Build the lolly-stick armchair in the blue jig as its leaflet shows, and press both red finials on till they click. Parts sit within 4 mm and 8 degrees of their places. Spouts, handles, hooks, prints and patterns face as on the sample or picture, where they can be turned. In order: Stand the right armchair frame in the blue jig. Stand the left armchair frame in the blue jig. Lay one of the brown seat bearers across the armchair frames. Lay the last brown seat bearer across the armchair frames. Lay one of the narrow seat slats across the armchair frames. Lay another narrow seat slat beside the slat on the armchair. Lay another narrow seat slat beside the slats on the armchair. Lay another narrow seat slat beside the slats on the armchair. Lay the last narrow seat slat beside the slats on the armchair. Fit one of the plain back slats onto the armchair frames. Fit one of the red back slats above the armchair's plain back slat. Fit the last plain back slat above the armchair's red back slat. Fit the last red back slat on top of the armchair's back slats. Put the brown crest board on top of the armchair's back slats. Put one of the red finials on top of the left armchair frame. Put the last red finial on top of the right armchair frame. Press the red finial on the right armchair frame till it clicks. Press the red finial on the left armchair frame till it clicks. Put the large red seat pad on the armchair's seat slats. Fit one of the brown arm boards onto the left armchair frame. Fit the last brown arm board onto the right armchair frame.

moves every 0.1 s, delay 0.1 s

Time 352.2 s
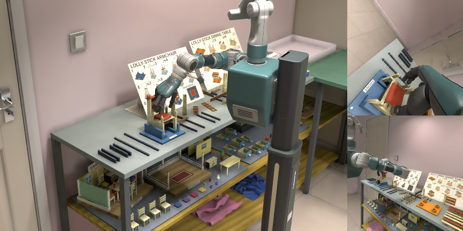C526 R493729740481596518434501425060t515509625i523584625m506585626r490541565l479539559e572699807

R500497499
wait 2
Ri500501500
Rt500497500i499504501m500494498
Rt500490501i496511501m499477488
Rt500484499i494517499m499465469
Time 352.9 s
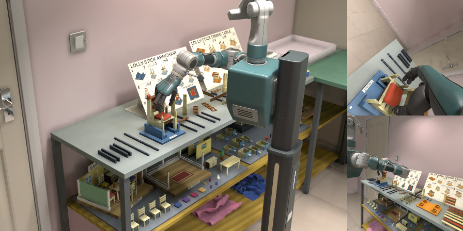C526 R493728740481597518434501425061t515509625i523586626m506583625r490541565l479539559e572698807

Rt501483498i494516497m500468457
Ri496510498
Rt500494499
Rm500499493
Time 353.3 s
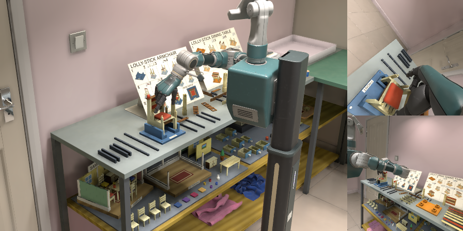C526 R493728740481597518434501425070t515489624i516605624m506544582r490541565l479539559e572698807

Rm500500495
R500499499t500504501i499497501
R501497500500502500500t500510501i499492501
R502495501500504500500t500514501i499488501
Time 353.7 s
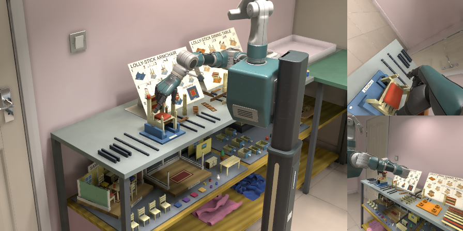C526 R493728740481597518434501425070t515488623i516603625m506543575r490541565l479539559e572698807

R504492503499507500500t500512501i500488497
R505489505499510500500i500489491e506493504
R506486507499514500500i501489484e505490504
R507484508499517500500t500500497i501490486
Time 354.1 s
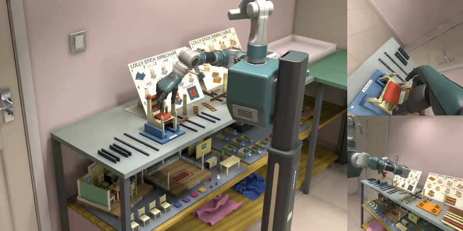C526 R494725742483597519427500432045t515504626i515586622m506543575r490541565l479539559e573696808

R508483509499519500500t500504493i501490491
R508484510499519501500t500510486i501490497
R508484510499519501500t501511484i501495500
R508485510499519500500t501510488i501495500
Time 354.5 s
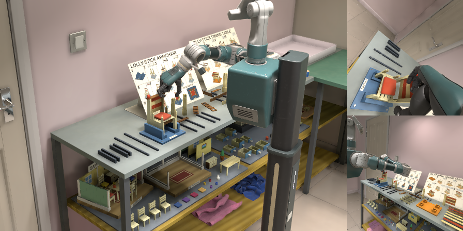C526 R498718746487597521412498453033t516510618i517572607m506543575r490541565l479539559e575692809

R508487510499519500500t501509494i501496500
R507488510499519501500t501510498i500497500
R508491510499519501500t500503500
R508494510499518501500t500501500
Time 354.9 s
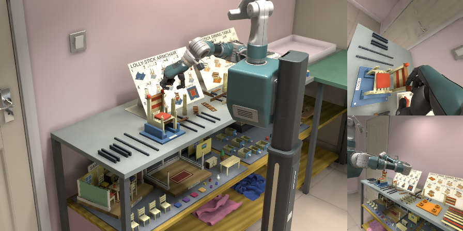C526 R501712751493597521402497480017t517523606i518567608m506543575r490541565l479539559e575689810

R508497510499518501500t500502500
R508500510499519501500t500501500i500499500
R508503510499519501500t500502499i500497499m500501498r500500499l500500499
R508506510500519501500t500502500i500499500m500501500r500499501l501500500
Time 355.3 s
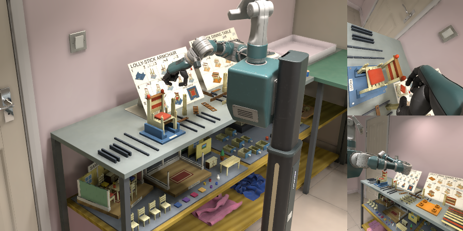C526 R505711756497598521400495508014t517525607i517567608m506543575r490541565l479539559e575688810

R508510510500519501500t500502499i500498499m500501500r500499500e500501499
R508516509500519501500t501501500i500501500m500500501r500500501l500500501
R508528510499519501500
R507540510499518501500
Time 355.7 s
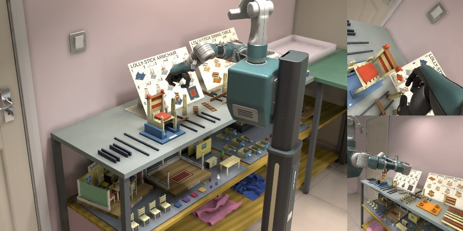C526 R508715761501598520407493535012t517527606i517566607m506544574r490540566l479539559e575689810

R507548511500517501500
R506551510500515501500
R502549508500509501500e513521498
R499544507501504501500
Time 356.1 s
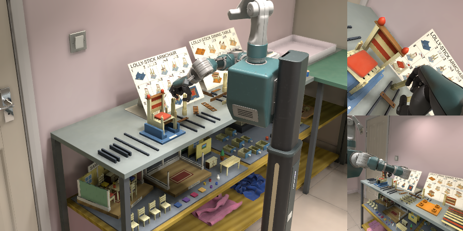C526 R511735766504598518419493558013t518527606i517567607m506544574r490540566l478539560e579701808

R498536506
R498528504500500500500
R498519502
R499512500
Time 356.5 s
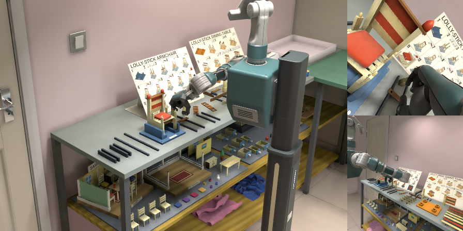C526 R511751769504598519421492560013t518527606i517567607m506544574r490540566l478539560e583707808

R499505500
hold
hold
hold
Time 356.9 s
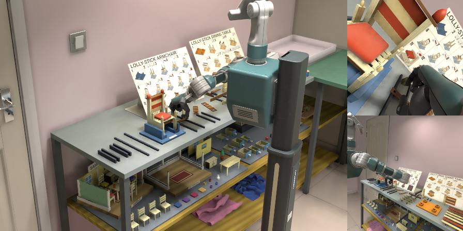C526 R510754769504598518421492560013t518527606i517567607m506544574r490540566l478539560e584708807

R501501498
R501503498
R501505498500500499500
R501506499
R501506498
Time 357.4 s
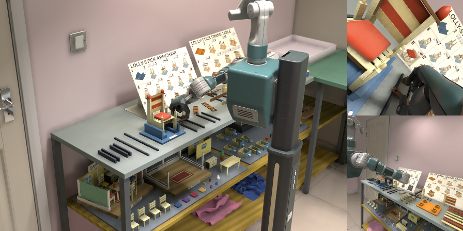C526 R511756769505598518420493560013t518527606i517567607m506544574r490540566l478539560e584709807

R501505499499500500500
R501505499
R501505499
R501506498
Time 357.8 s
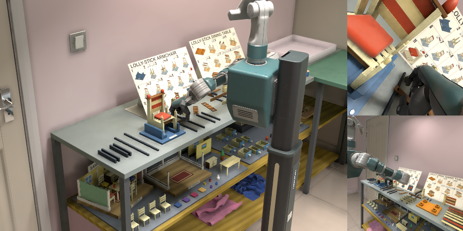C526 R511758769505598517420494560013t518527606i517567607m506544574r490540566l478539560e585710807

R500506498
R500505499
R500504499
R500503499e500497501
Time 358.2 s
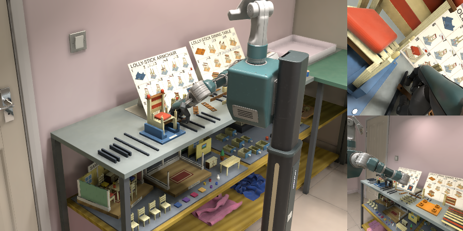C526 R511761769505598517420494560013t518527606i517567607m506544574r490540566l478539560e585711806

R500502499
R500502499
hold
hold
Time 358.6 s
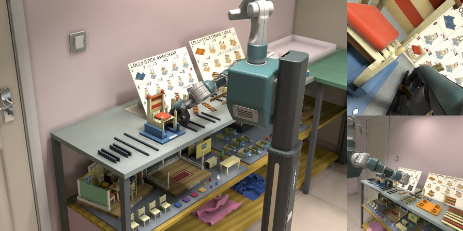C526 R511762769505598517420494560013t518527606i517567607m506544574r490540566l478539560e585710807

hold
Rt500505500i501495500
hold
Ri500495500
Ri500495500
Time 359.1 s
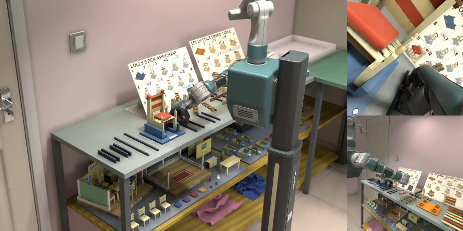C526 R511762769505598517420494560006t518531606i518562608m506544574r490540566l478539560e585711807

Rt500501500i500495500
Rt500502500i501495500
Rt500499500i500499500
Rt500501499i500498498m500500498r500500498l500500498
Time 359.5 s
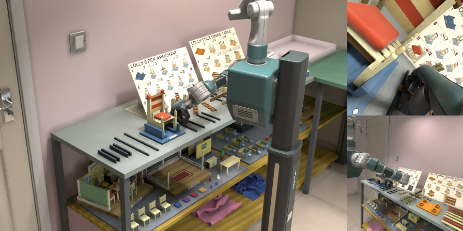C526 R511762769505598517420494560003t518533606i518558608m506543574r490540566l478539560e585711807

Rt500503498m500500497r500500497l501500497
Rt501504498i501496498m500500497
Rm500500497r500500497l501501497
Rm500500497r500500497
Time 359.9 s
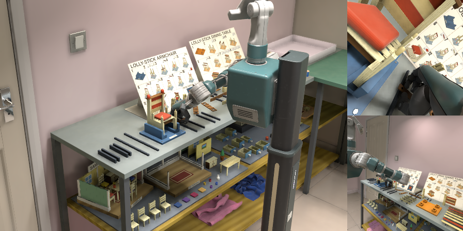C526 R511762769505598517420494560002t518534605i519558607m506544571r491540563l479539557e585711807

Rm500500497l500500498
Rt499502499m500500497r499500497l500500498
hold
R500498498m500500497r500501498l500501498
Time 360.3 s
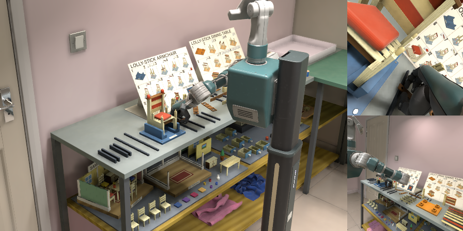C526 R511762769505598517420494560002t518534606i519558608m506544567r490540560l479540554e585711807

R501493498
R502485497500499499500
R503476495500498499500m500501499r499501499
R504468489500494500500
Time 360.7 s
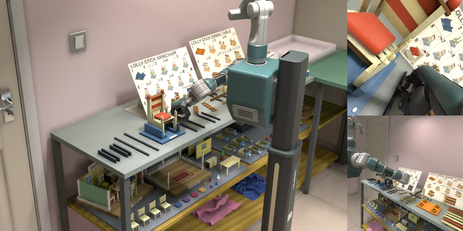C526 R512758769506598517420494560001t518535605i519558608m506544565r490541558l479541553e585710807

R505464481500488500500
R505463476500484500500
R503463475500482499500e493480505
R501465475500481499500e493479505
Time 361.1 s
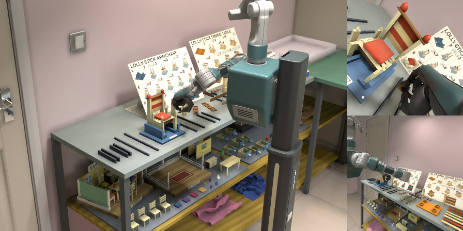C526 R513743761502598518410494544002t518535605i519558608m506545564r490542558l478541553e583704808

R500470476500481500500e494482503
R499476477500481500500
R497482478499481499500
R495486479499481499500
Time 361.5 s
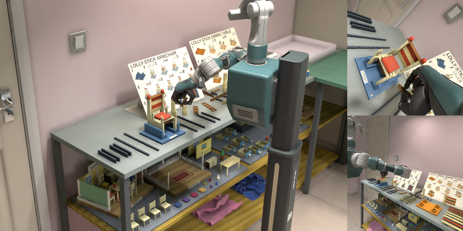C526 R512731751498598518402495517002t518535605i519558608m506545564r490542558l478541553e579697810

R493490480500481499500
R492493481500481500500
R491496482499481500500
R489498483499481499500
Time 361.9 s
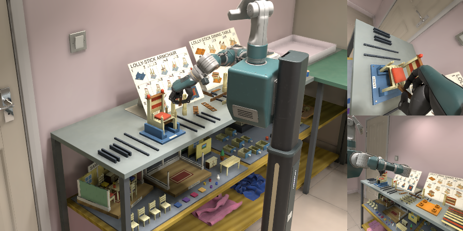C526 R509727743494599516401496489002t518535605i519558608m506545564r490542558l478541553e577694810

R487499484499481499500
R485501484500482500500t500501500i500495497r500501499
R484502485500482500500e493499498
R483503486500481499500e492498498
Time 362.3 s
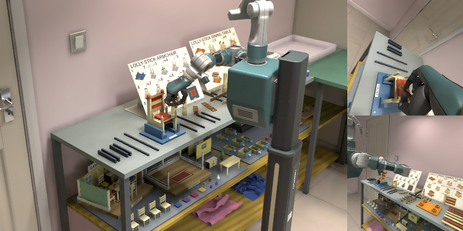C526 R503727737491599514407497463002t518535605i518558608m506545564r490542558l478541552e574694809

R482504488500481499500e491499497
R481505489499482500500e490502495
R480505491499483500500e490501496
R482504492500485500500
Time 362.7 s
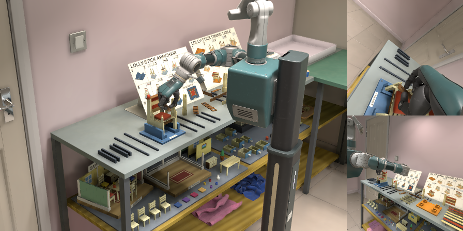C526 R495729732489599510421498439002t518534605i518558608m506545564r490542557l478541552e569694807

R485503493500488500500
R489502495500491500500
R492502497500494500500
R495501498500496500500
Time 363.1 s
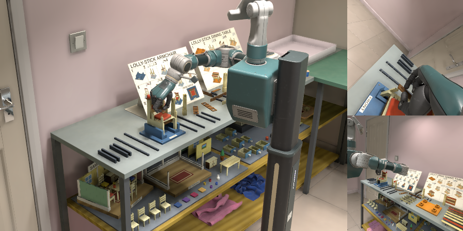C526 R489730730488599508432498427002t518534605i518558608m506545564r490542557l478541552e564694805

hold
hold
hold
R501500498499500501500
R501500498498499503500
